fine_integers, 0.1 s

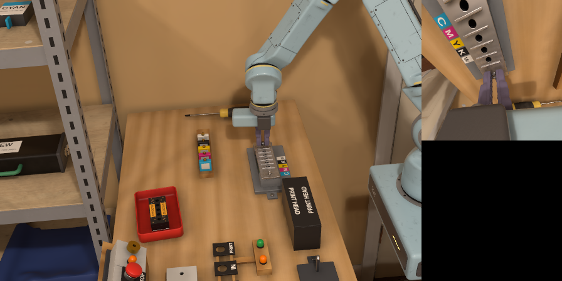R 447 -145 912, 0 1 -100, 99 -12 0, 7. Base. Camera 592 1047 1755, -1 -82 -57, -100 5 -7
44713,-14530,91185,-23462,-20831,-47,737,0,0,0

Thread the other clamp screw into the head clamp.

44874,-14444,91035,-28062,-14125,8,0,0,6,0
